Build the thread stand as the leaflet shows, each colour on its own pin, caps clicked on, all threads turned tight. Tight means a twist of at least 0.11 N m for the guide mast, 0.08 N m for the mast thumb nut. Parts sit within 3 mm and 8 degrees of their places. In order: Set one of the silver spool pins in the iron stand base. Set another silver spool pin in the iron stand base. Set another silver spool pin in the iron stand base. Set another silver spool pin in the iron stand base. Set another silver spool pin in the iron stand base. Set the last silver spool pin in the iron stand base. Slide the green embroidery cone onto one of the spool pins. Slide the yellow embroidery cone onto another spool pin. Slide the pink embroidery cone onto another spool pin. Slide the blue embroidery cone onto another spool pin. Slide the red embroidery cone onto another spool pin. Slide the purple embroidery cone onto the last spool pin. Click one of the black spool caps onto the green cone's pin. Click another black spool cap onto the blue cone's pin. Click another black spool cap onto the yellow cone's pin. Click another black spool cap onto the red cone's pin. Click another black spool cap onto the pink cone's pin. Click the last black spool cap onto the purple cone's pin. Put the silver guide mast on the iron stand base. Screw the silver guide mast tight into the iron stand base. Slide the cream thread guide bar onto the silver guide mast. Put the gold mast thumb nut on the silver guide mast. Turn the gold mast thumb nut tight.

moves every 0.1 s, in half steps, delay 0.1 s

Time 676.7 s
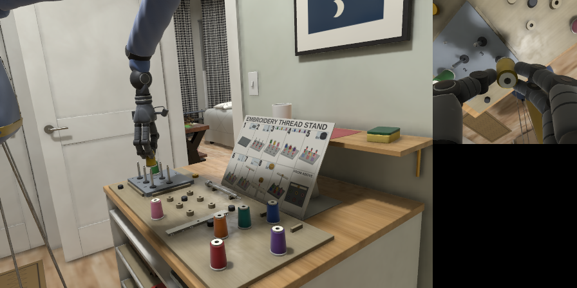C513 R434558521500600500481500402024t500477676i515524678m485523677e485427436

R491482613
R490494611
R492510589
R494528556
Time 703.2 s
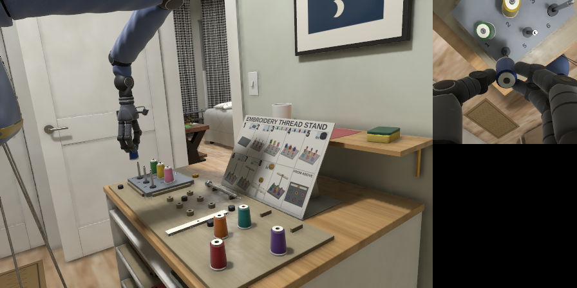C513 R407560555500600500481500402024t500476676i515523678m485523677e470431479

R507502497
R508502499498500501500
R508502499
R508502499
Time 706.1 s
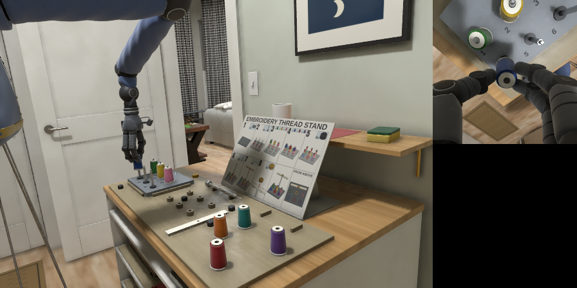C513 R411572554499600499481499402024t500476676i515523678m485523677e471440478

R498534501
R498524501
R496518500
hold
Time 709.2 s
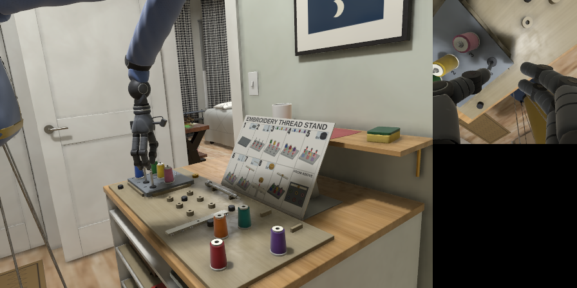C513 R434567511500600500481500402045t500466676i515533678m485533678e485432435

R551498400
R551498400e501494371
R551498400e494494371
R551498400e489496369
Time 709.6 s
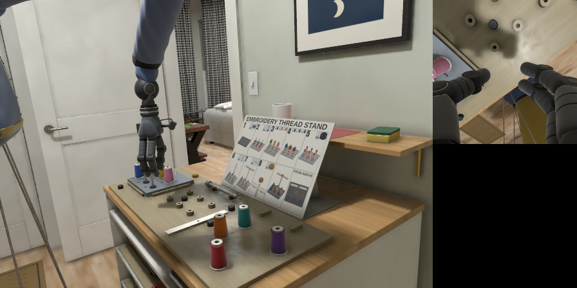C513 R446568490500600500481500402045t500466676i515533678m485533678e487431408

R552496402500500500500e482496372
R551498400e475496372
R554496401e470496374
R553498400
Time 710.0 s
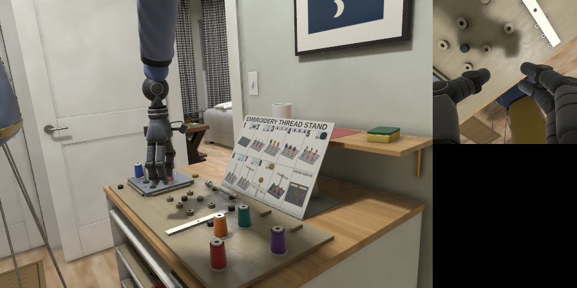C513 R457568469499600500481500402045t500466676i515533678m485533678e483429382

R552498402
R551498400
R554496401e451504386
R552498402e446520384
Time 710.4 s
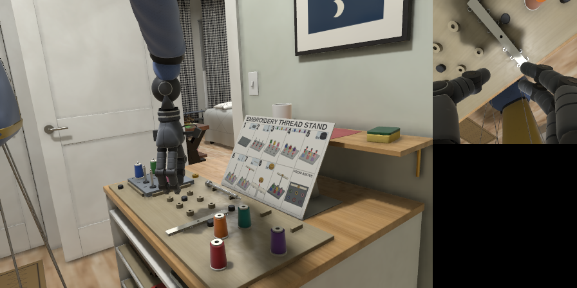C513 R469568448499600500481500402045t500466676i515533678m485533678e475430356

R552498402e441538390
R553498400499502498500e438534398
R553498400e437534405
R554498401e437538411
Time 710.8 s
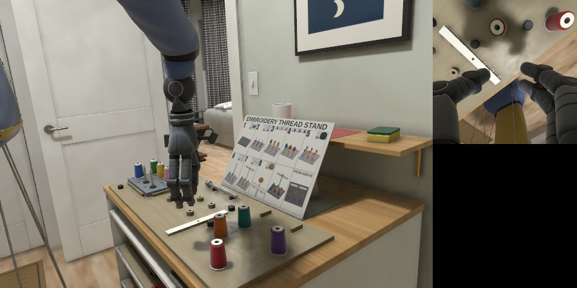C513 R480568426500600500481500402045t500466676i515533678m485533678e463435333

R551506400e444528428
R551512405
R545522413
R532532438
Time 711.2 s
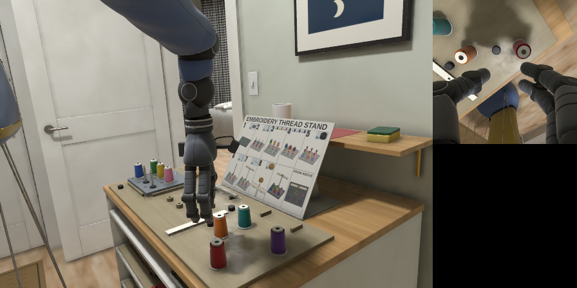C513 R492570406499600500481500402045t500466676i515533678m485533678e451440317

R517538466499500498500
R506524487
R499506498
hold
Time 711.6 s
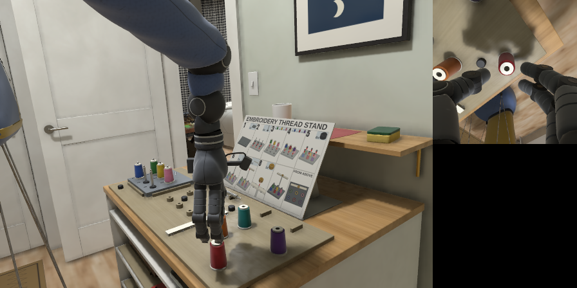C513 R496576399500600500481500402045t500466676i515533678m485533678e448444314

hold
hold
R498498501
R500504500
R500518500e503516501
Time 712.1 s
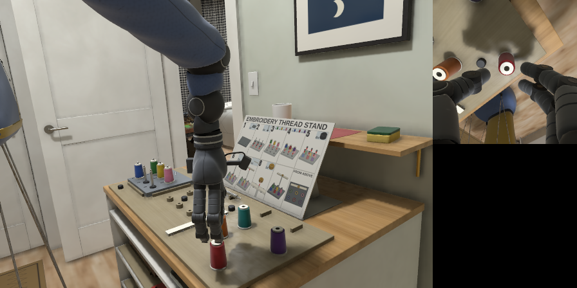C513 R495576399500600500481500402045t500466676i515533678m485533678e448444314

R499530498e503526501
R499538498
R498536501
R496528501
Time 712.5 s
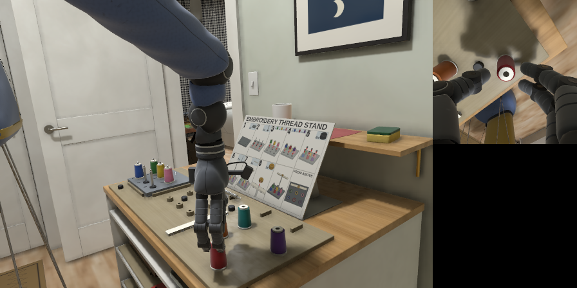C513 R496583398500600500481500402045t500466676i515533678m485533678e449447315

R496516501
hold
R498498501
hold
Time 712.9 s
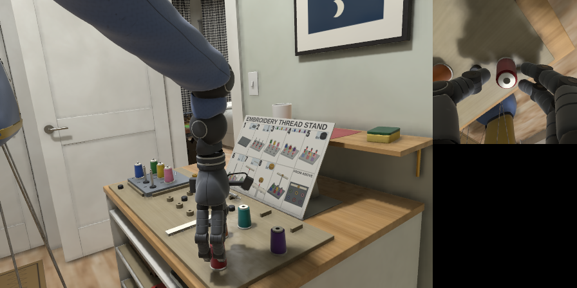C513 R496587398500600500481500402045t500466676i515533678m485533678e450449316

hold
Rt500507500i500492500m500491500
Rt500511500i500488500m500488500
Rt500507500i500493500m500493499
Rt500506499i500495499m500495499
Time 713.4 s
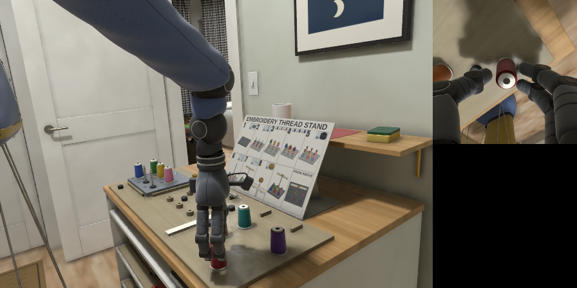C513 R496587398500600500481500402034t500471676i515528678m485528678e450449316

Rt500513496i500490497m500489497
Rt500520493i500484495m500483495
R496484501t500519493i500485495
R496464501m500484495
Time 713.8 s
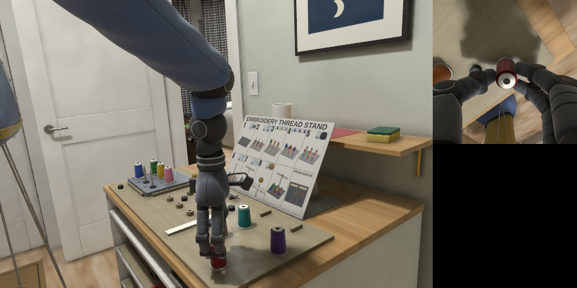C513 R496587398500600500481500402024t500476676i515523677m485523678e450449316

R491440514t500517494i500487496m500486495
R481422533t500515495i500488497m500487496
R468418556t500514495i500489497m500488496e512476515
R458428574i500490497e527472530
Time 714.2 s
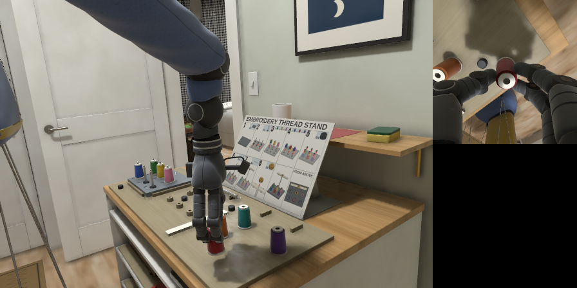C513 R494577401500600500480500402023t500476676i515522677m485523678e448446314

R451442588t500513496m500489497
R447454594t500512496i500491497m500490497
R444462597
R444470597t500511496i500492497e551484570
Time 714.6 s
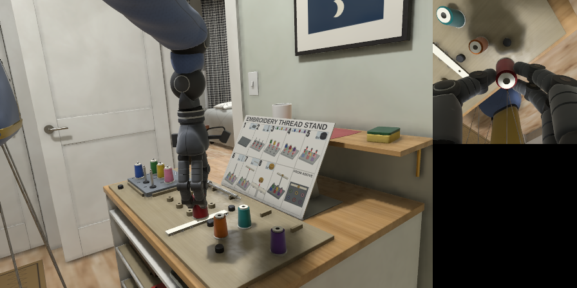C513 R485564418501600500480500402024t500476676i515522678m485523678e455441322

R442474598m500491497e553480574
R442478598
R443480600t500510496
R442486598
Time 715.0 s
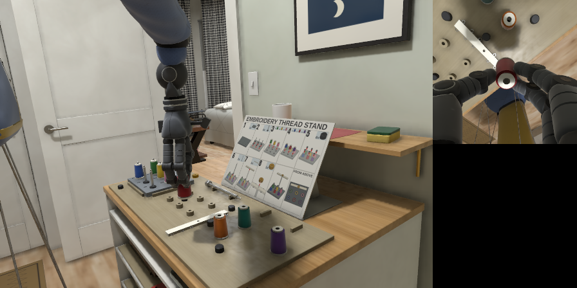C513 R474559438501600500480500402024t500476676i515522678m485523678e466437338

R445484599e547490598
R443486600t500512496m500490497e545488609
R443488602e541490611
R441490601500500500500
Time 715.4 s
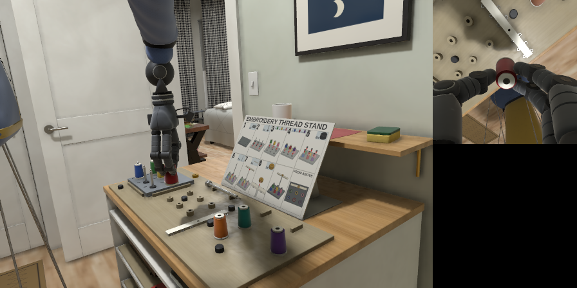C513 R462557459500600500481500402024t500476676i515522677m485523678e478435360

R440492599
R441494601
R443494600e521502619
R443494600e515500621
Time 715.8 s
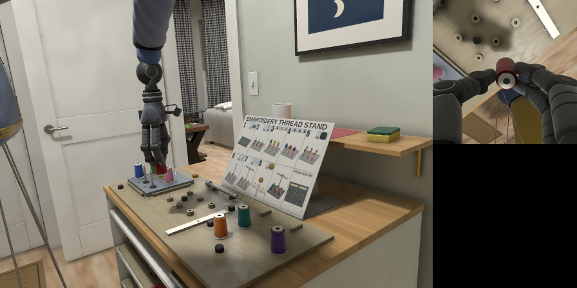C513 R451556480501600500480500402024t500476676i515522677m485523678e485435386

R443496600e509496621
R445498599e502472624
R446498597e495466623
R444494597e489482618
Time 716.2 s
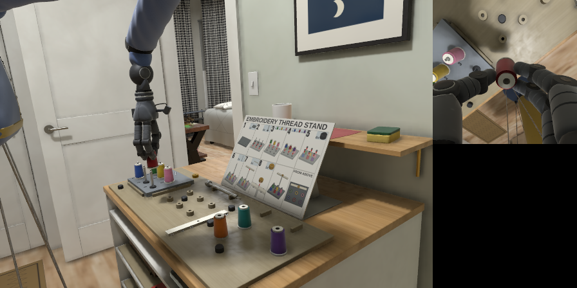C513 R439556501500600500480500402024t500476676i515522677m485523678e487432414

R442498598e486504613
R443496600
R445498599
R444506597
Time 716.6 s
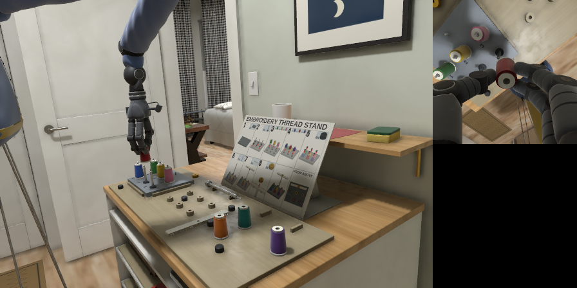C513 R428555522500600500480500402024t500476676i515522677m485523678e484429440

R452516581
R467526554e485524555
R482528526
R493516509
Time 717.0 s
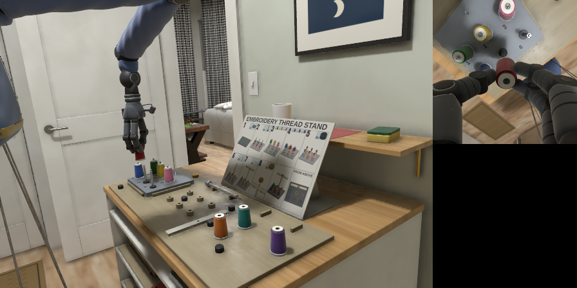C513 R418559538500600499481499402024t500476676i515522677m485523678e479433459

hold
hold
hold
R498500501
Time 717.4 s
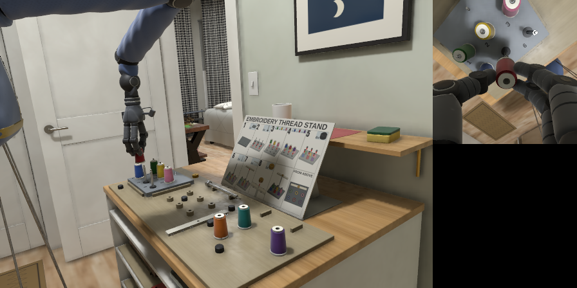C513 R418561539500600500481500402024t500476676i515522677m485523678e479435461

R504502499
R507502497
R509502496
R508502499
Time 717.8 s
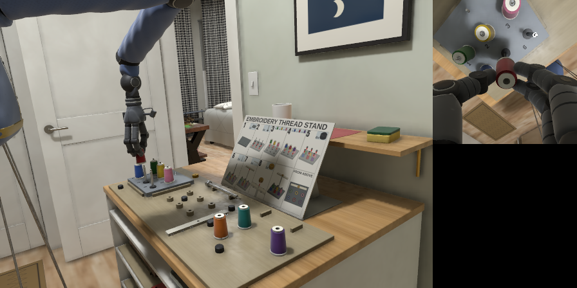C513 R419561539500600500481500402024t500476676i515522677m485523678e479435460

R508502499
R506502500
R504506499
R500510500
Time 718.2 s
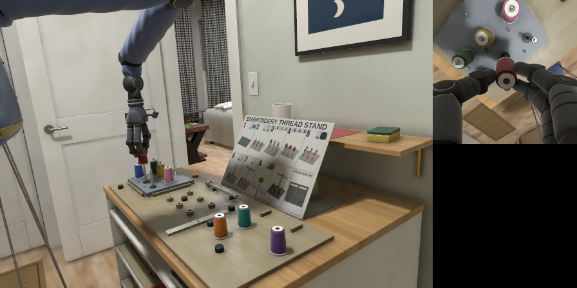C513 R421562538500600500481500402024t500476676i515522677m485523678e480436458

R496510501
R496510501
R496510501
R497510499
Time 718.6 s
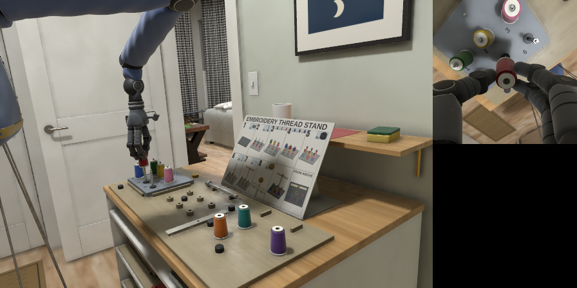C513 R421565538500600500481500402024t500476676i515522677m485523678e480438459

R497508499
R498508501
R496508501
R496506501
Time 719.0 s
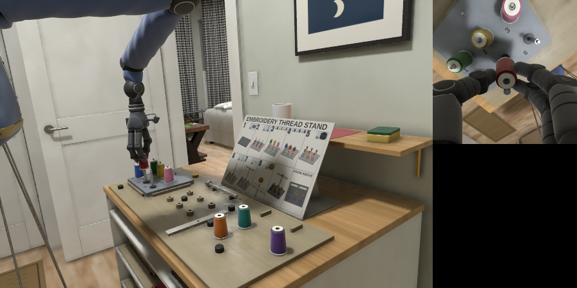C513 R421567538500600500480500402024t500476676i515522677m485523678e480440459

hold
R498498501
hold
R498500501
R498510501498500501500
R498524501
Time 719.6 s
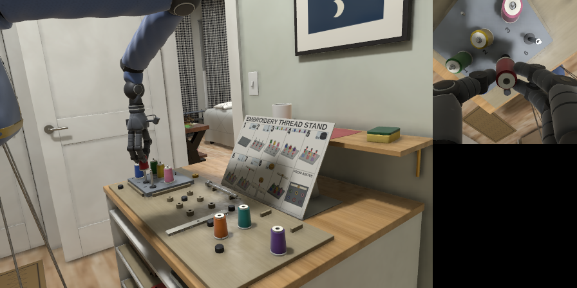C513 R421568538500600500481500402024t500476676i515522677m485523678e480440459

R497536499
R497540499
R496538501
R496532501e500520504
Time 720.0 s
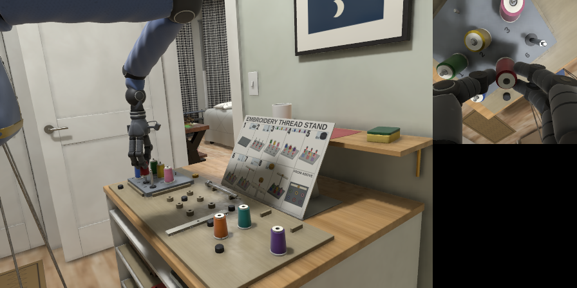C513 R421575538499600499481499402024t500476676i515522677m485523678e480446460

R496526501
R498516501
R496506501
R498500501
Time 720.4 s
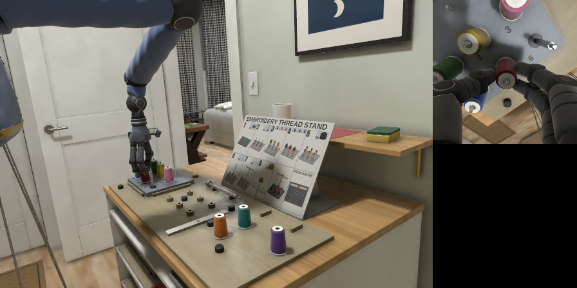C513 R421581538499600499480499402024t500476676i515522677m485523678e479449461

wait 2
Rt500509497i500493498m500492498
Rt500503499i500498499m500497499
Rt500499500i500501500m500501500
Rt500498500i500502500m500502500
Rt500497500i500503500m500503500
R496500501t500496500i500504500m500504500
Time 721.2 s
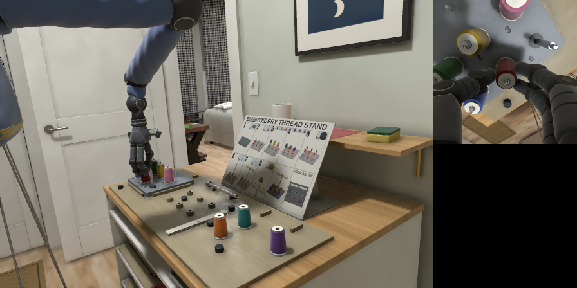C513 R421581538499600499480499402027t500474676i515524678m485524678e479449461

Rt500491500i500509500m500509500
Rt500493501
hold
Rm500502500
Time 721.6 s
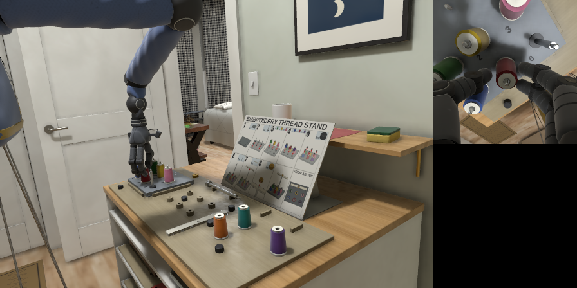C513 R421582538499600499480499402042t500467676i515531678m485531678e479449461

R498494501
R498474501
R499450498
R510428487
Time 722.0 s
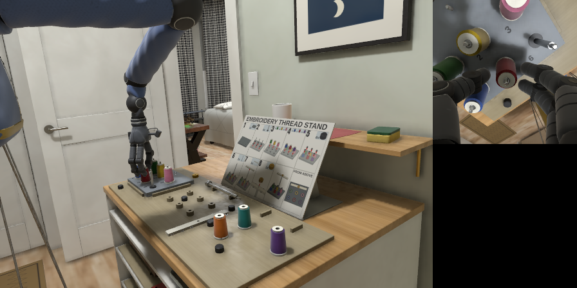C513 R421580538499600499480499402045t500465677i515533678m485534678e480448461

R522422470
R545442446500500500500
R561472425e525472400
R570494415e524482392
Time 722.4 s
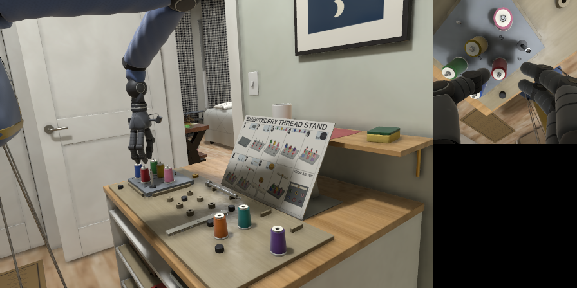C513 R426566532500600500481500402046t500465677i515533678m485534678e482438450

R570498416
R568498417
R568498417
R568498417
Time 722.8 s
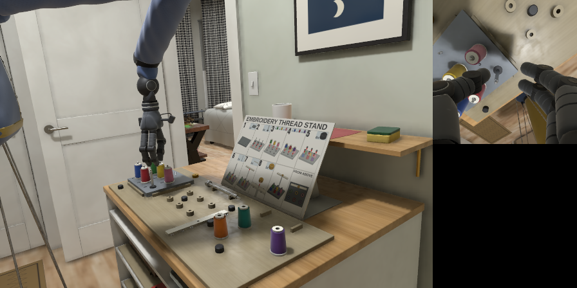C513 R442565514499600500481500402046t500465677i515533678m485534678e487435428

R568498415e501492388
R570498415e496488392
R570496416
R570496416500500500500
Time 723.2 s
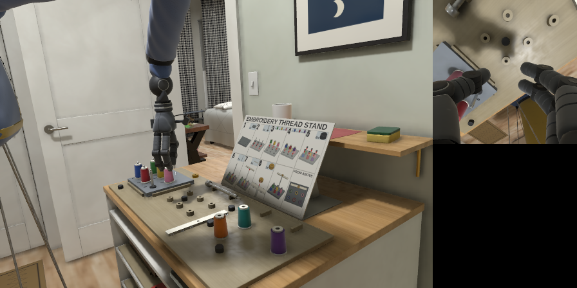C513 R457566496500600500481500402046t500465677i515533678m485534678e487433404

R568500417
R568498417e481498398
R570498416e479494407
R570496416e476496413
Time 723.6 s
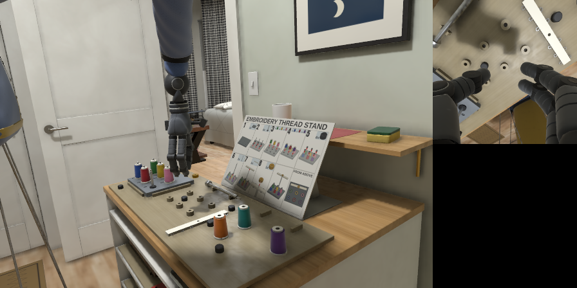C513 R472566479499600500481500402046t500465677i515533678m485534678e484433382

R568496417e474500411
R568498415e473504420
R570498416e473504425
R571496418e473502431
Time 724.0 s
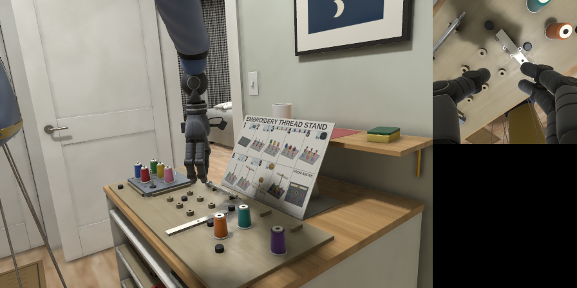C513 R487566461499600500481500402046t500465677i515533678m485534678e479432364

R570498416499500498500e472504434
R570498415e472502440
R570496415
R570496416
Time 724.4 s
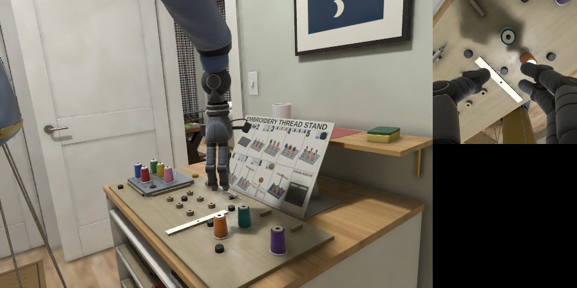C513 R502566443499600500481500402046t500465677i515533678m485534678e473432350

R568500417
R568506417e482510466
R568510417
R566518422e487534473
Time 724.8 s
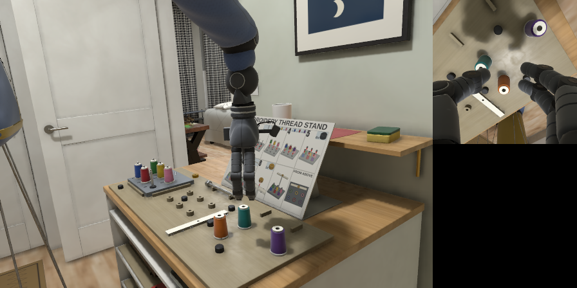C513 R518566425499600500481500402046t500465677i515533678m485534678e468434341

R560528429
R540538450
R520540475
R503526492
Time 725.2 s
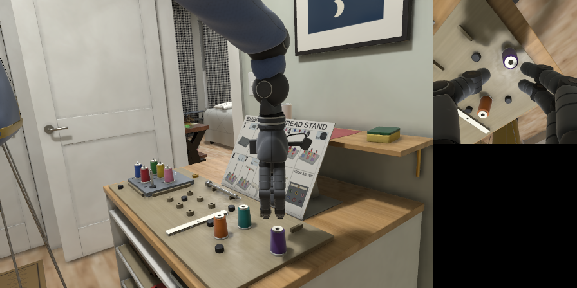C513 R530573410499600500481500402046t500465677i515533678m485534678e466439337

hold
R496496501501500497500
hold
hold
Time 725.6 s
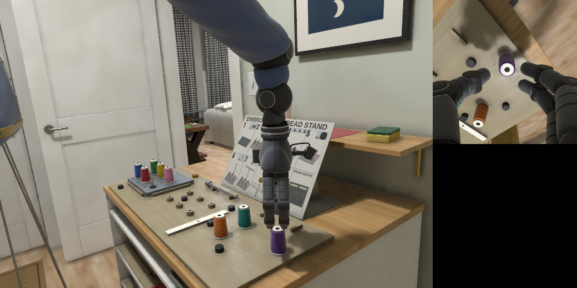C513 R531576409500600500481500402046t500465677i515533678m485534678e466441337

R498510501
R497524499
R497536497
R497538499
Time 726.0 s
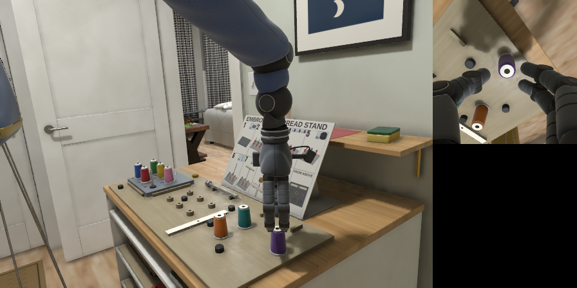C513 R531579409500600500481500402046t500465677i515533678m485534678e466442337

R496534501
R496522501
R496510500
hold
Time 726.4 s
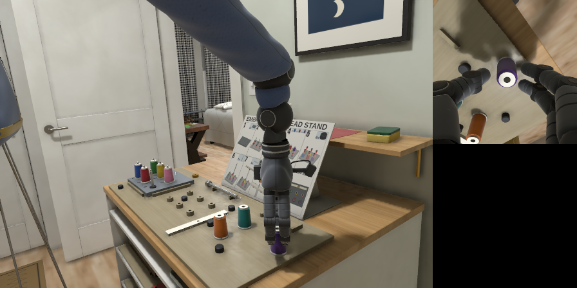C513 R531587409500600500481500402046t500465677i515533678m485534678e467445339

hold
hold
hold
R499494503
hold
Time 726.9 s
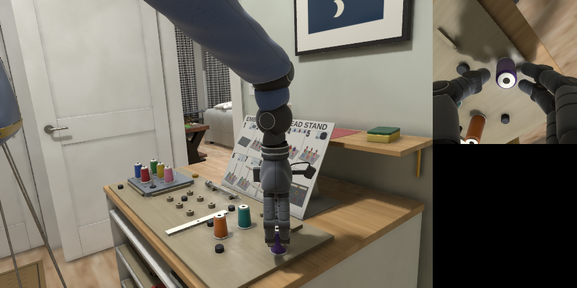C513 R531587409500600500481500402046t500465677i515533678m485534678e467446339

hold
hold
Rt500509500i500493501m500491500
Rt500512500i500489501m500488500
Rt500506500i500489500
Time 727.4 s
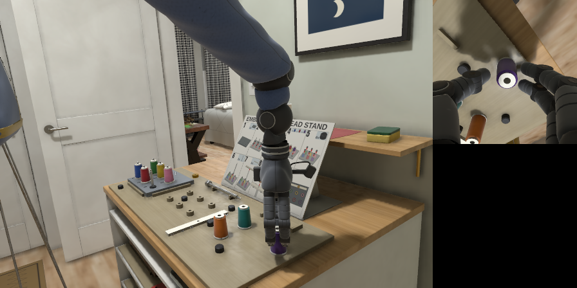C513 R531587409500600500481500402043t500467677i515533678m485532678e467446339

Rt500505500i500494500
Rt500503499i500499499m500499499
Rt500508497i500498498m500497498
Rt500511496i500494497m500494497
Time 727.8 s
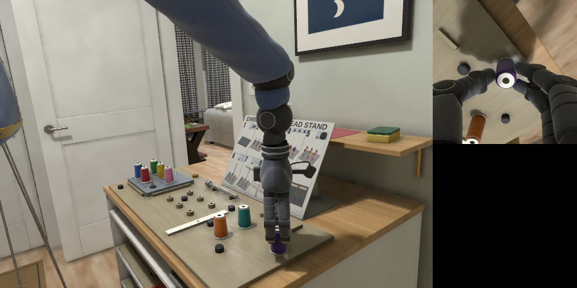C513 R531587409500600500481500402027t500475677i515524678m485524678e467446339

Rm500493498
R498486501t500511496i500491498m500490497
R496466501t500510497i500492498m500491498
R489442511t500509497i500493498m500492498e495478493
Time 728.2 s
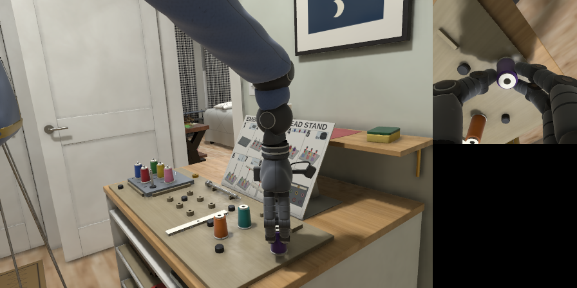C513 R531586409500600500481500402024t500477676i515524677m485524678e467445339

R475424525e497466497
R461418543e497470499
R446426560t500511496i500492498m500491497e503476507
R435444571t500512496i500491498m500490497e508484516
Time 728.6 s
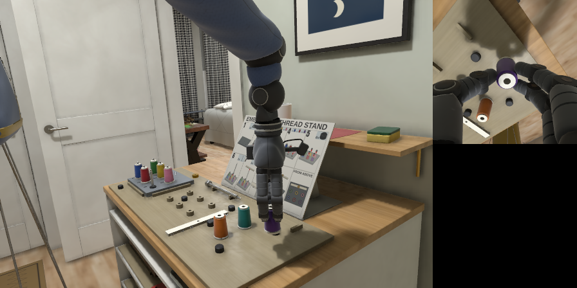C513 R527573413501600501481501402024t500477676i515524678m485524678e465439336

R431452577e514484525
R428462578t500513496i500490497m500489497e515490528
R427468582t500512496e518488534
R425474581
